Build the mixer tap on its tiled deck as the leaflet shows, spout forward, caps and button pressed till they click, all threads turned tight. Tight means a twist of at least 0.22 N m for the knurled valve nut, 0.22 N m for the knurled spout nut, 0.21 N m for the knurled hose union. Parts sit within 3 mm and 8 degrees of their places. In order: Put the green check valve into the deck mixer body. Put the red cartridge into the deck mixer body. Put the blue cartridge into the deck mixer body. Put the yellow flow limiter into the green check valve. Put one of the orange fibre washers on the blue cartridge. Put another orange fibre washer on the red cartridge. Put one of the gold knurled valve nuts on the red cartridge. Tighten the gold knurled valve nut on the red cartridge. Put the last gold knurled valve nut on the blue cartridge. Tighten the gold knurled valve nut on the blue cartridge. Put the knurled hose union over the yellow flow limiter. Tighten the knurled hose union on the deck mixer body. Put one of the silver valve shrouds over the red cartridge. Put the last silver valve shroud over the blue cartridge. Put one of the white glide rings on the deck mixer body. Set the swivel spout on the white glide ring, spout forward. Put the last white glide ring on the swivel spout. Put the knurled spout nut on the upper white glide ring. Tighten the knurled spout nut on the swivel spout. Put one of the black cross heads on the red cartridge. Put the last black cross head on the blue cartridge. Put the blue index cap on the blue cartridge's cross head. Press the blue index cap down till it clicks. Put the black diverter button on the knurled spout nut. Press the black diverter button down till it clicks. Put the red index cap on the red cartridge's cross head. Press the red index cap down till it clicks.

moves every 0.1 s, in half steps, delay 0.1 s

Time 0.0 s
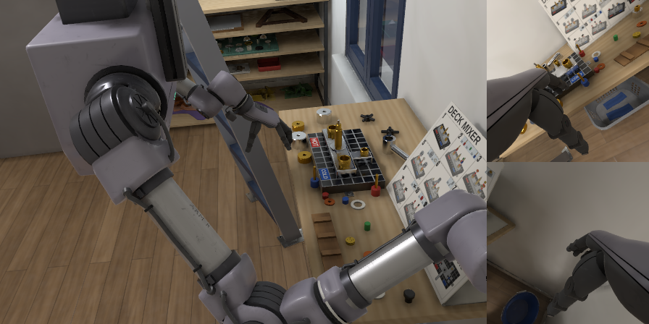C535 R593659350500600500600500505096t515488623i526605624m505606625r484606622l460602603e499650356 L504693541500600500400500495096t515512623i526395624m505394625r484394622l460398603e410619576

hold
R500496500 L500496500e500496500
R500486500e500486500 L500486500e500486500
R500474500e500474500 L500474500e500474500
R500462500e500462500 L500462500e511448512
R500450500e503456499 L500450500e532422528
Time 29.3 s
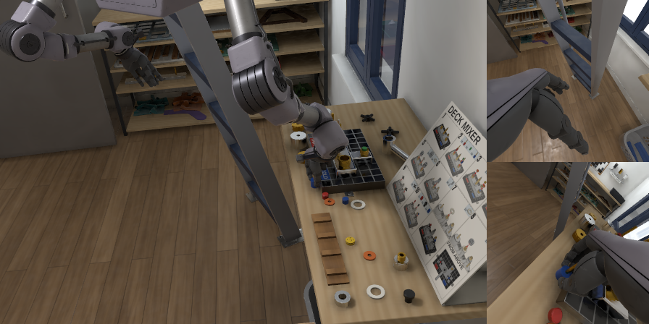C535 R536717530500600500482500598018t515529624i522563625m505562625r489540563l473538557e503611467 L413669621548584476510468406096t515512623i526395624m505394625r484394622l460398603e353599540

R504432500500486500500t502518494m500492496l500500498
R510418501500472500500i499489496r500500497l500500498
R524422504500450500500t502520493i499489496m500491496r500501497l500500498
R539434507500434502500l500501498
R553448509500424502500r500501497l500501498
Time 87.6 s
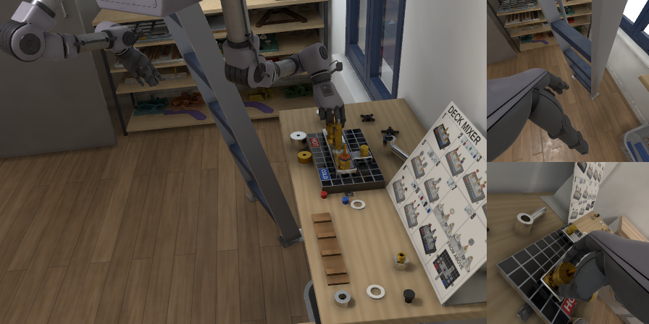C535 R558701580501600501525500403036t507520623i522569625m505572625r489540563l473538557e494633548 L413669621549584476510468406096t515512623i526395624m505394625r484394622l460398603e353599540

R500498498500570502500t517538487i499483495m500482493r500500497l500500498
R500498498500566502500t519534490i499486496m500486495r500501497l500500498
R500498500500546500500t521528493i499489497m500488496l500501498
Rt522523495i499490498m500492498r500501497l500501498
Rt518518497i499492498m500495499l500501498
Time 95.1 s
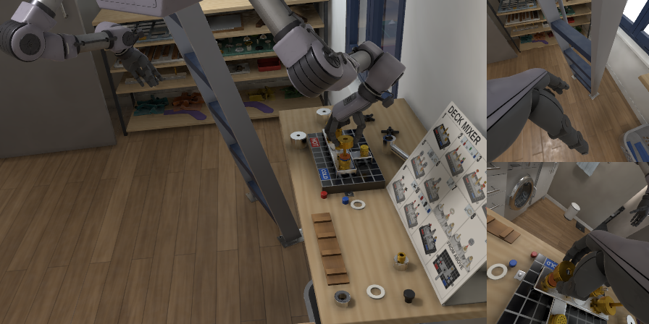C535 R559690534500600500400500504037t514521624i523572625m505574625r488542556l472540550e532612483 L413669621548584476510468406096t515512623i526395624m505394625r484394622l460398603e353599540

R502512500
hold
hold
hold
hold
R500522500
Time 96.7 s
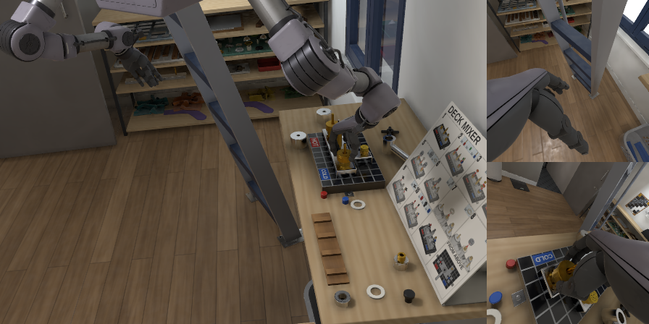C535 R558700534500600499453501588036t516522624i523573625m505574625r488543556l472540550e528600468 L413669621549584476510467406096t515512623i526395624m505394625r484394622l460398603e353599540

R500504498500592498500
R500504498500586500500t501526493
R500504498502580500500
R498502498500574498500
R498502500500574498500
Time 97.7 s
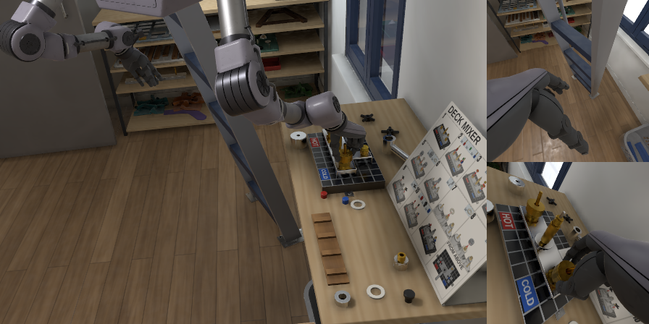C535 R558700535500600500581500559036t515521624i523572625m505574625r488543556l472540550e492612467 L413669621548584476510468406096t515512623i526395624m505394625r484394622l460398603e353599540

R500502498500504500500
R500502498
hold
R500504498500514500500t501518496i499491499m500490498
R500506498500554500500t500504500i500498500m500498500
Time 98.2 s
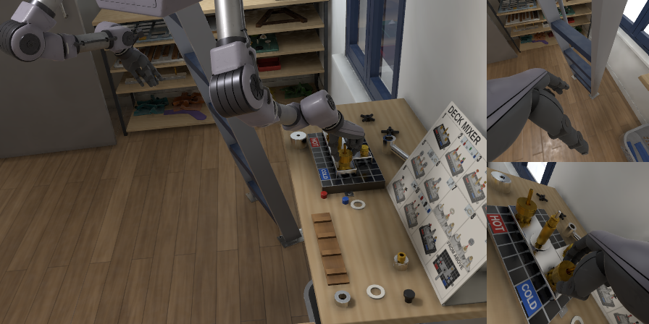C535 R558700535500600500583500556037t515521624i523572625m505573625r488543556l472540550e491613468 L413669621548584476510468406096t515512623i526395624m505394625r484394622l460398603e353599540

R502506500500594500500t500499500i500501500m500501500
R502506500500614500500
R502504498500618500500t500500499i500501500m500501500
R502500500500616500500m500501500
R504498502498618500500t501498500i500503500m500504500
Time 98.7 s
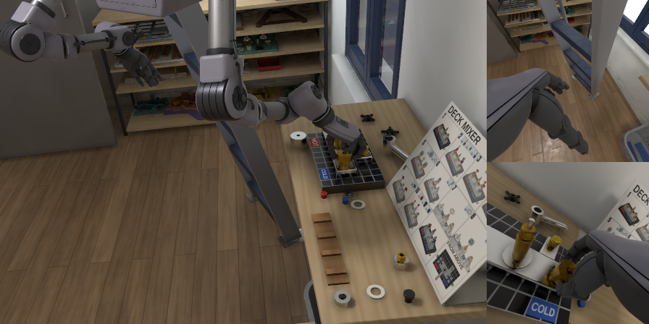C535 R558701535500600501599500483041t514518624i523574625m505575625r488543556l472540550e481623483 L413669621548584476510468406096t515512623i526395624m505394625r484394622l460398603e353599540

R502498502498616500500t501493500i501507500m500506500r500498504l500499503
R502498500498588500500r500497506l501497505
R502496498498508500500t500496500i500503500m500502500r500497507l501498506
R501496494498430500500r500499506l500498505
R497498492498392500500t500501501r500500504l500500504
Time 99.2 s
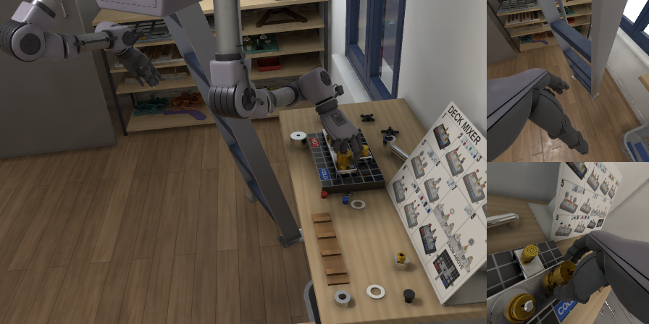C535 R559701535500600500568500427054t515512624i524581625m505581626r489540562l473538556e484630496 L413669621549584476510468406096t515512623i526395624m505394625r484394622l460398603e353599540

R502498500500398500500r500500503l500500503
R513500507502438500500t500501500
R523502510
R531502515
R537500515t501504500
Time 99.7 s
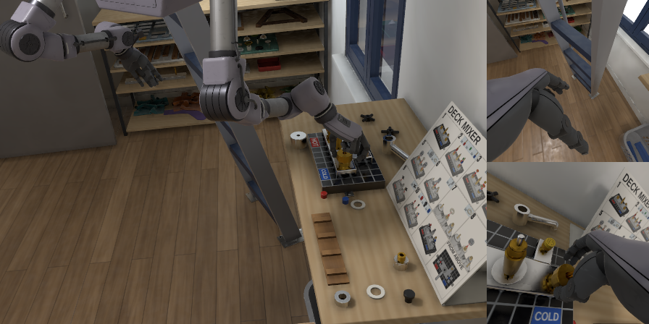C535 R562701536499600500597501475057t514509624i524580625m505580626r489540566l473538559e485626487 L412669621548584476510468406096t515512623i526395624m505394625r484394622l460398603e353599540

R547498504500498498500t501507500
R549498486t500511500
R535498461t498513500
R516500446498500500500t494513500
R487502441t493507500
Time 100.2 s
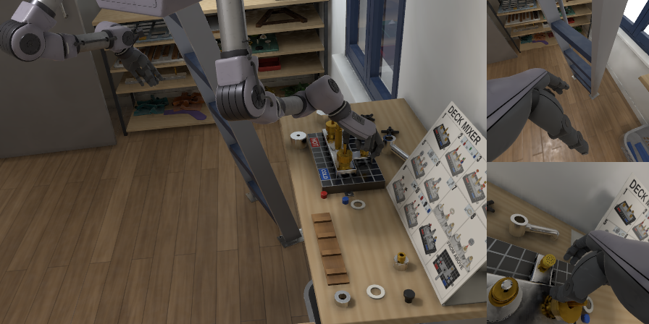C535 R572700535500600501597500475049t523517624i524580625m505580626r489540566l473538559e494624484 L413669621549584476510468406096t515512623i526395624m505394625r484394622l460398603e353598540

R462504455t491499500
R448504484t493494500
R451504510t495490500
R463502535t499488501
R484500550t503488501
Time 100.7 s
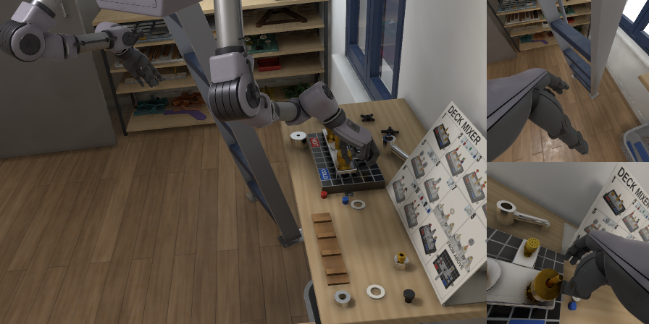C535 R563701528500600500597500475045t508521623i524580625m505580626r489540566l473538559e486622480 L413669620548584476510467406096t515512623i526395624m505394625r484394622l460398603e353599540

R511498553t505492501
R536498541t508498501
R550496518t509504501
R551498490t508511501
R539498465t503515500
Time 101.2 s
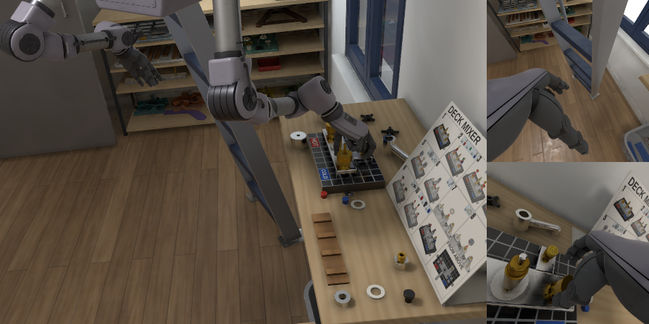C535 R566701538500600501597501475066t515499624i524580625m505580626r489540566l473538559e489626487 L412669621548584476510468406096t515512623i526395624m505394625r484394622l460398603e353599540

R516500448t498517500
R487502445t496513499
R462502455t493504500
R448504480t492495501
R444506507t490488502
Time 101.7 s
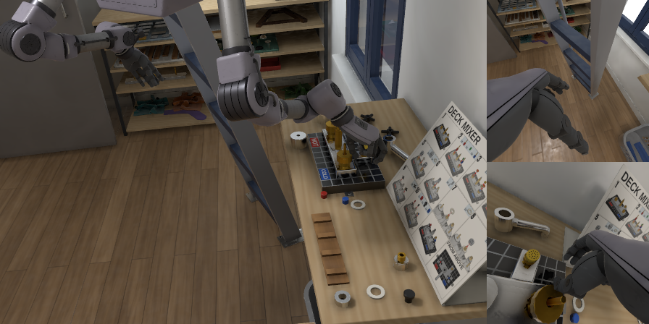C535 R570700528500600500597500475038t522528622i524580625m505580626r489540566l473538559e493622479 L413669621549584476509467406096t515512623i526395624m505394625r484394622l460398603e353598540

R457506534t492481502
R476504552t497478502
R509500557t502482501
R538498547t506492500
R559498527t509500501
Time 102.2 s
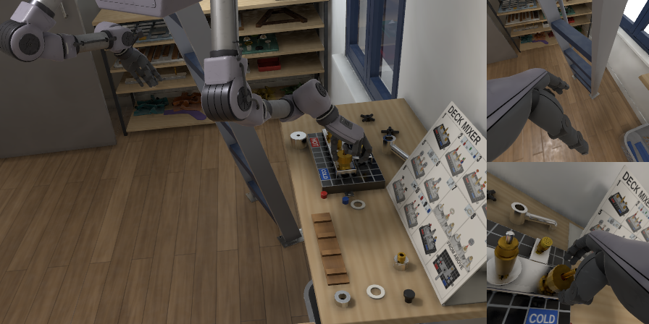C535 R563701536500600500597500476062t507503623i524580625m505580626r489540566l473538559e486626487 L412669621548584476510468406096t515512623i526395624m505394625r484394622l460398603e353599540

R567498504500496498500t508507501
R556496469500486498500t504511500
R525498444498480500500t501512500
R486500433t499509500
R455502442500494500500t497505500
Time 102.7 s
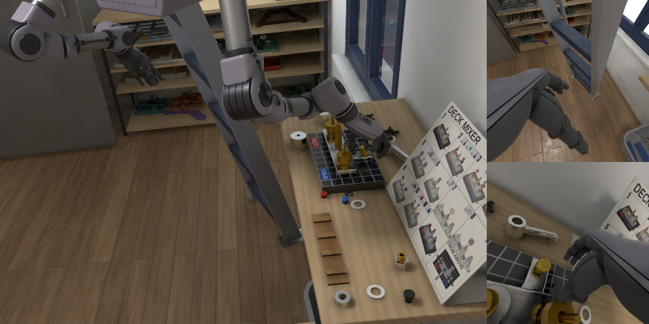C535 R575701532500600500599500484052t519513624i524580625m505580626r489540566l473538559e496621479 L413669621549584476510467406096t515512623i526395624m505394625r484394622l460398603e353598540

R429504470t496500500
R426502506500486500500t497498500
R446500547500446500500
R467498559500408502500t499498500
R485498537500392502500
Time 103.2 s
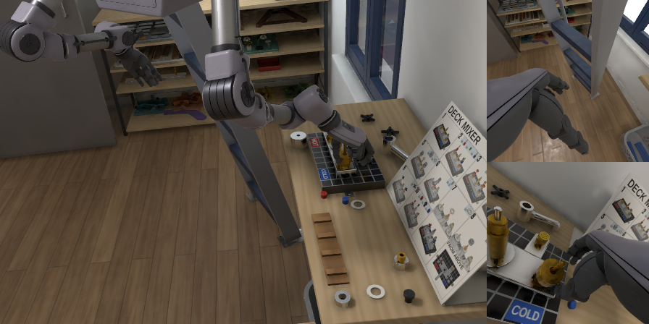C535 R560701530500600500600500501051t515515624i523580625m505580626r489540566l473538559e486618475 L412669621548584476510468406096t515512623i526395624m505394625r484394622l460398603e353599540

R495498512502394500500t500499500
R500498498502404500500
R502498498502416500500
R502498500500422500500
R502498500500424500500
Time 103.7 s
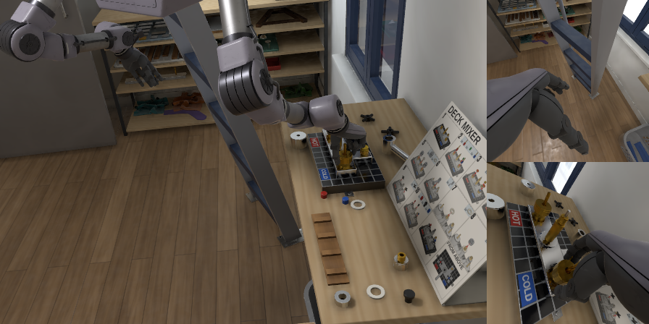C535 R558701534500600500557500582052t515514624i523580625m505580626r489540566l473538559e502607463 L413669621548584476510467406096t515512623i526395624m505394625r484394622l460398603e353599540

R502500498500424502500
R502500498500422502500
R502498500500420502500
R500496502500414502500
R502496502500404502500
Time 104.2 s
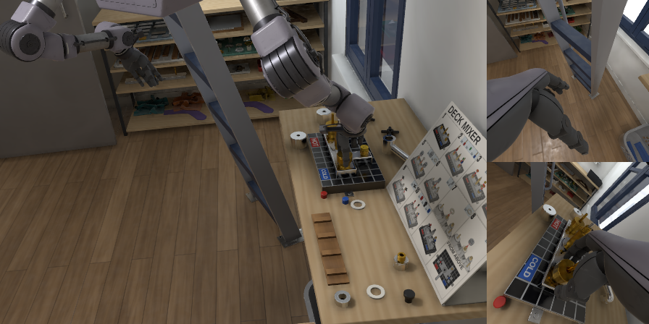C535 R558701534501600499498501600052t515514624i523580625m505580626r489540566l473538559e521599463 L413669621548584476510467406096t515512623i526395624m505394625r484394622l460398603e353598540

R502496500500398502500
R500496500500432504500
R500498500498472504500
R500500498498494502500
hold
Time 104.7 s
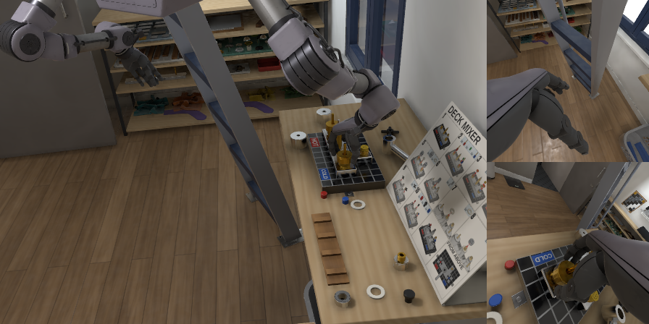C535 R558701534500600500438500578052t515514624i524580625m505580626r489540566l473538559e529604472 L413669621548584476510468406096t515512623i526395624m505394625r484394622l460398603e353599540

R500500500500496500500
R500500500500460500500
R502500500500418500500
R502500502500396500500
R502500500498394500500
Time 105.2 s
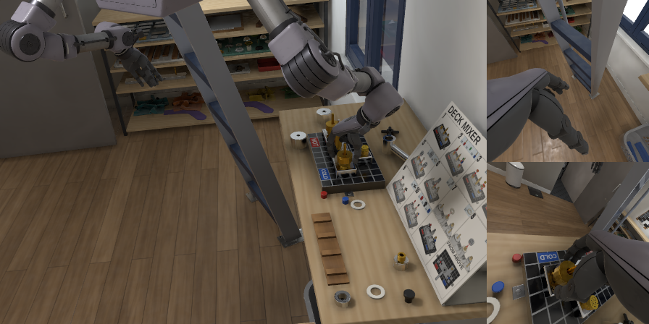C535 R558701534500600500418500558052t515514624i523580625m505580626r489540566l473538559e530609478 L413669621548584476510468406096t515512623i526395624m505394625r484394622l460398603e353599540

R500498500498428500500
hold
R502500498498494500500
hold
hold
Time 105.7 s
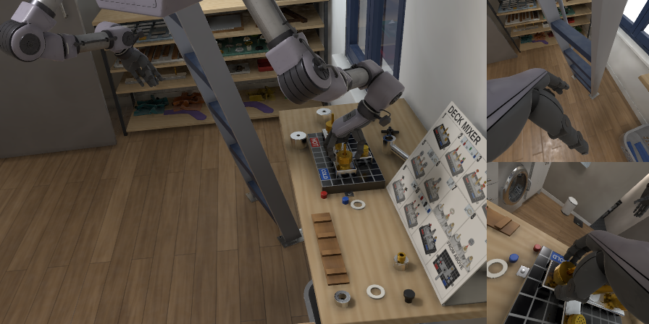C535 R559701534500600500401500510052t515514624i523580625m505580626r489540566l473538559e528618489 L413669621548584476510468406096t515512623i526395624m505394625r484394622l460398603e353599540

R500500500498456500500t500501500i500499500m500498500
R500500500500420500500t500505500i500495500m500495500
R499500506500436500500t500508500i499492500m500491500
R500498498498480500500t500510500i499490500m500495500
R502498496498536500500t500504500i500495500m500494500
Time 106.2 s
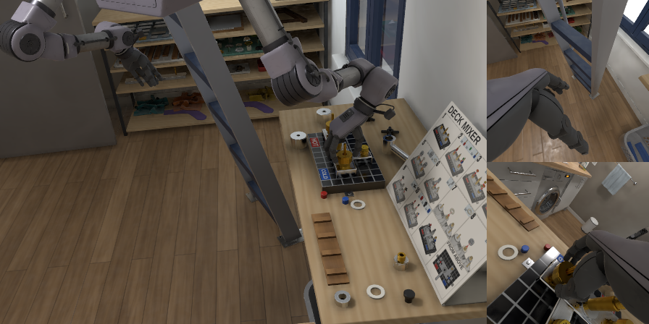C535 R558701534500600501404500472041t515518624i523574625m505574626r489540566l473538559e524624498 L412669621548584476510468406096t515512623i526395624m505394625r484394622l460398603e353599540

R500500498500580500500t501501500i500499500m500498499
R500500498500604500500t502506499i500498499m500495498r500500499l500500499
R500500502500610500500t502512498i500495499m500492498r500500497l500500497
R500498504502608500500t501513498i500494499m500491498
R502498504504608500500t501513498i499493499m500489498r500500497
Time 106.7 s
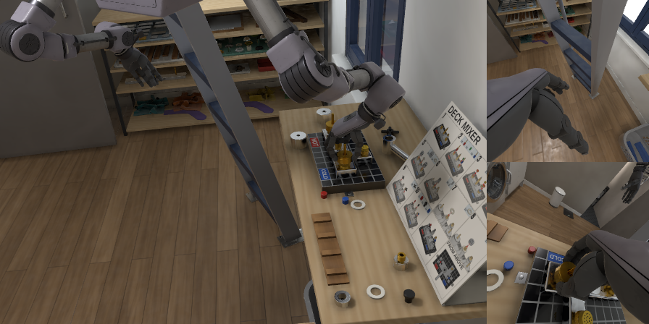C535 R558701534500600499407501537038t515520624i523572625m505575626r489540565l473538558e529614483 L412669621548584476510467406096t515512623i526395624m505394625r484394622l460398603e353598540

R502498504502608498500m500489497r500500497l500500498
R504498504502608498500l500500498
R506498503502602498500t504513498r500500497l500500498
R508498501502596498500r500501497l500501498
R508498501502588498500
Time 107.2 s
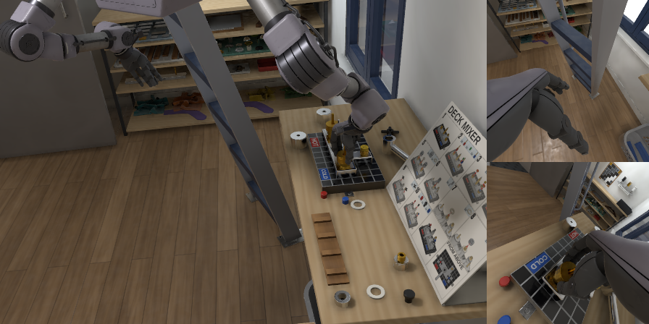C535 R557701534499600499482501598037t513522624i523572626m505575626r489540560l473538554e523599464 L412669621548584476510467406096t515512623i526395624m505394625r484394622l460398603e353599540

R506498499502584498500i499492498r500501497l500501498
R502498498502580498500
R498498500502580498500t506513497i499490498m500492498r500501498l500501498
R496500500502580498500t509513497i499489498
R494500503502580498500
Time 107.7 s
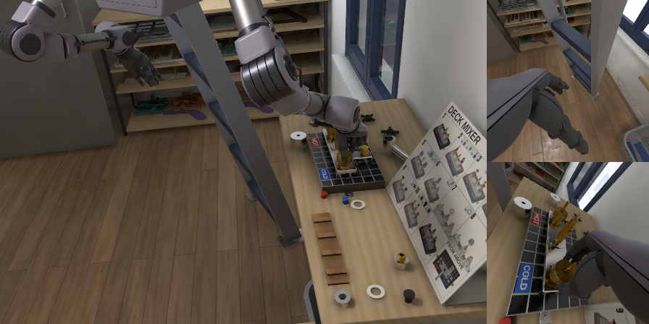C535 R559701534499600499546501589036t510521624i523574626m505571625r488541556l473539552e506605463 L413669621548584476510468406096t515512623i526395624m505394625r484394622l460398603e353599540

R496500502500586500500
R498500502500592500500
R500502500500602498500
R502500500500606498500
R500500504500608498500
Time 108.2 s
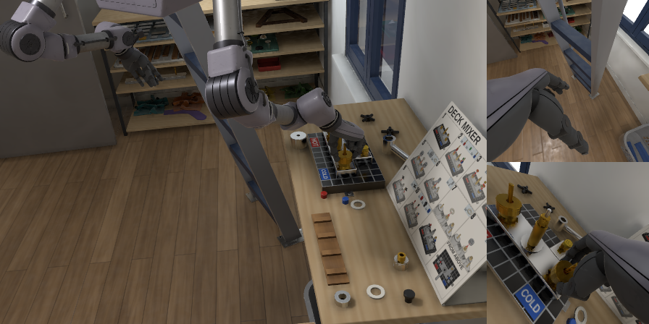C535 R559701534499600500598501522037t512520624i523573626m505570625r488542556l472540551e485619475 L413669621548584476510468406096t515512623i526395624m505394625r484394622l460398603e353599540

R501500508500610498500t509514498m500497499r500501500l500501499
R503500512500610498500
R505498506500608500500
R507498507502610500500t512515498m500499500
R509498511500606498500i499493498m500497499
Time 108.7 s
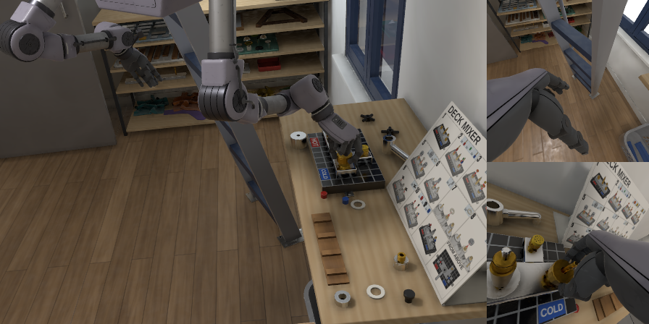C535 R558701533499600500573501431034t510520624i523571625m505567624r488543556l472540550e485631497 L412669620548584476510467406096t515512623i526395624m505394625r484394622l460398603e353599540

R511496509498572498500t504515498
Ri500494499
R508496503500508500500t500516497
Rm500494498
Rt503517497m500493498
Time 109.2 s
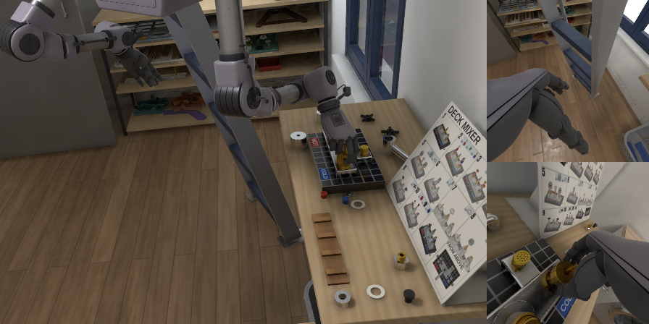C535 R558701534500600500539500408037t511519624i523571625m505570625r488543556l472541550e489633504 L412669621548584476510468406096t515512623i526395624m505394625r484394622l460398603e353599540

R506498501500506500500t505525493i499489497m500489496l500500501
R506500501500516500500t505529492i499487497m500487495
R506500499500522500500t506530492i499485497m500485495
R506498499500526500500t507531491i499485496
R506498499500536500500t509530492i499486497
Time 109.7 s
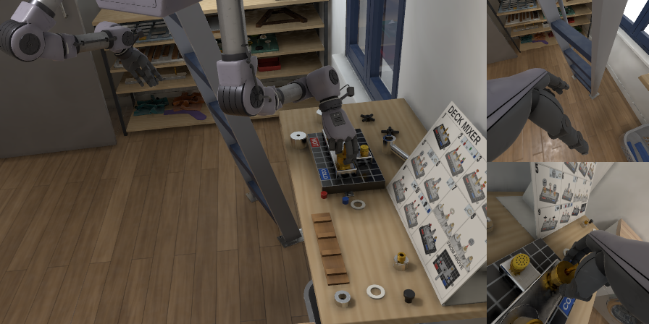C535 R558701534500600500530500404035t507520624i523570625m505570625r488543556l472541551e492633506 L412669621548584476510468406096t515512623i526395624m505394625r484394622l460398603e353598540

R504500500500548500500t511528493i499489497m500487496
R504498500502558500500t513524495i499491498m500489496
R504498500502562500500t514521496i499493498m500490497
R504498500500544502500t515518498i499493499m500492498l500500499
R510498499500522500500t515515498i499494499
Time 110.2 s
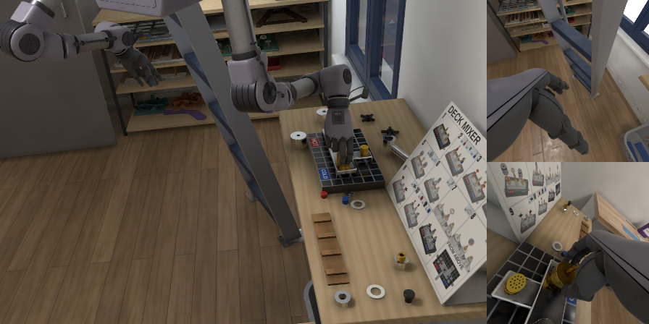C535 R558701534500600500488500401034t504520623i523570625m505568624r488543556l472541551e500634510 L412669621548584476510468406096t515512623i526395624m505394625r484394622l460398603e353598540

Rt516514499
Rt516512499m500496499
Rt514510500i499495499
R514496499500498498500t505504500i500498500m500499500
R514496499500496498500t499500500i500501500m500501500
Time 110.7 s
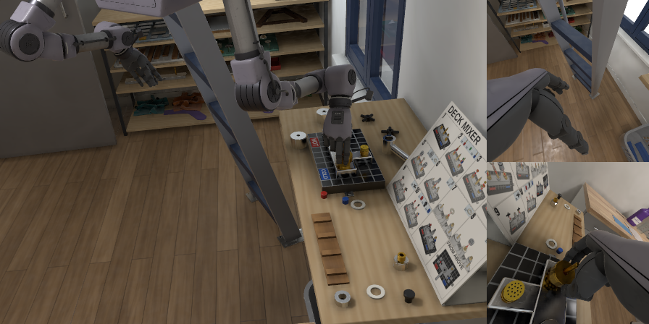C535 R557701534500600500480499402034t505519624i523570626m505568625r488543556l472540550e502634510 L412669621548584476510468406096t515512623i526395624m505394625r484394622l460398603e353599540

R514496499502496498500
R512496499502494500500t500500499i500501500
R506498499500492500500t501501500i500501500m500500499
R502500502500490500500t502500500i500503500m500501499
R502498502500482500500t504497500i501506499m500506499r500499502l500499502
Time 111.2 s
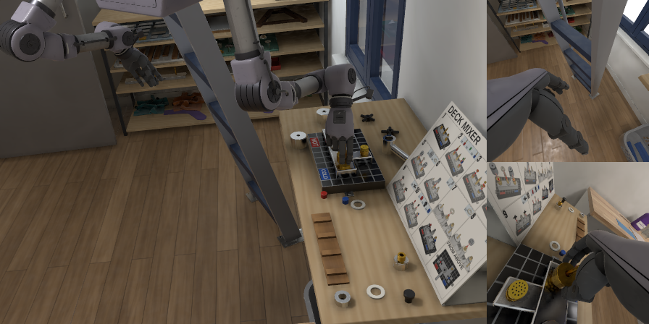C535 R559701534500600500485500401040t503517623i523572626m505571625r488543556l472540550e501634510 L413669621548584476510468406096t515512623i526395624m505394625r484394622l460398603e353599540

R502498500500472500500t509494501i501508500m500510500r500499505l501498505
R500498500500452500500t511493501i501508500m500512500r500499505l501497506
R498494500500432500500t508497501m500507501r500499505l501498506
R488480495500444500500m500502500r500499505l500499504
R479466486500472500500t501501500r500499504l500500503
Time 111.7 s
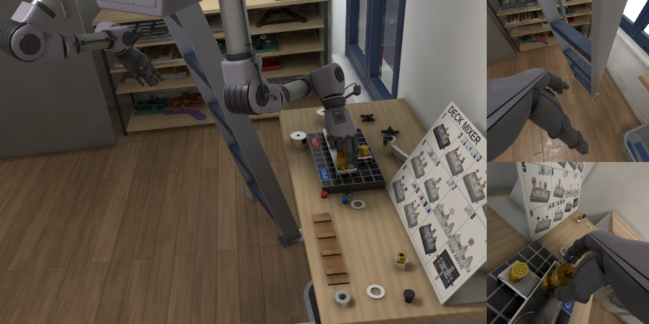C535 R559699534500600500525500403057t514510624i524581625m505583625r488541562l473537557e494634507 L413669621548584476510468406096t515512623i526395624m505394625r484394622l460398603e353599540

R472464460m500499500r500499503
R468470427500498500500
R473482400500496500500
R487494391
R501502390500496500500
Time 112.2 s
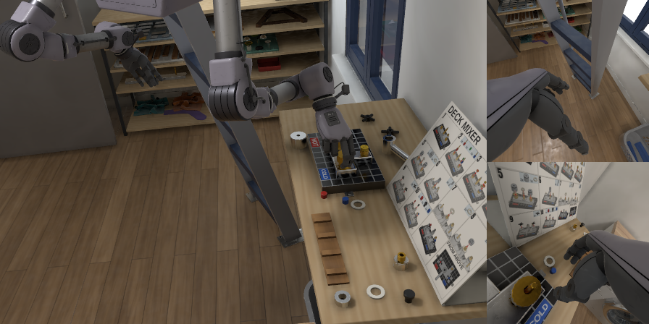C535 R552692517500600500533500406056t515511624i524582625m505582625r489540566l473537559e488627488 L412669621548584476509467406096t515512623i526395624m505394625r484394622l460398603e353599540

R507508391500496500500
R511512391500496500500
R514514388500496500500
R519516392500494502500
R523520392500494502500
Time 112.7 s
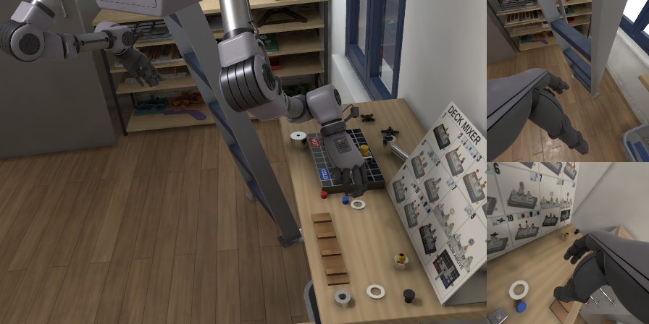C535 R556696485500600500537500407056t515511624i524582625m505582625r489540566l473537559e500602459 L413669621549584476509467406096t515512623i526395624m505394625r484394622l460398603e353598540

R527522395500496500500
R529522397500496500500
R536526401500496500500
R540528402500496498500
R547530412500496498500
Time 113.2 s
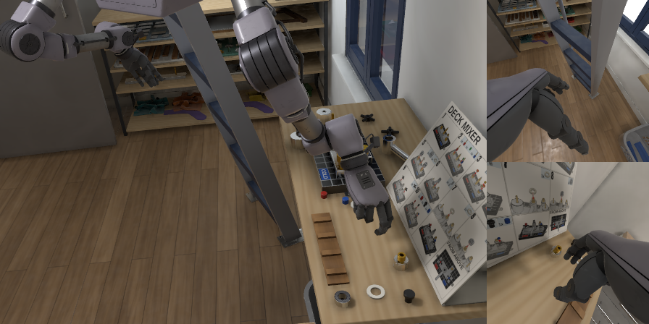C535 R564702461500600501540501408056t515511624i524582625m505582625r489540566l473537559e509592454 L413669621548584476510467406096t515512623i526395624m505394625r484394622l460398603e353598540

R553532421498496500500
R552530451
R544526476
R527516492500498498500
R512506499
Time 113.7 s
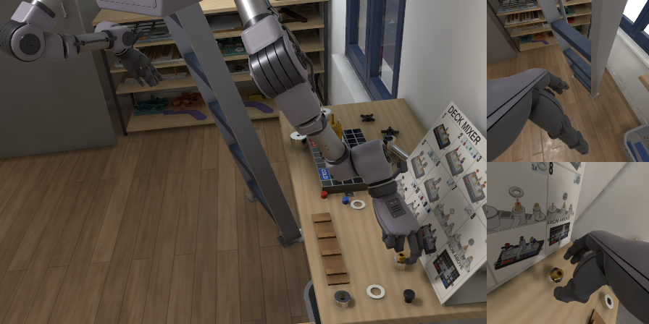C535 R577709446500600500542501409056t515511624i524582625m505582625r489540566l473537559e513598459 L413669621548584476510468406096t515512623i526395624m505394625r484394622l460398603e353599540

hold
hold
R500530502t500501500i500499500m500499500
R498556500t500505500i500496500m500496500
R495552506t500508500i499492500m500492500
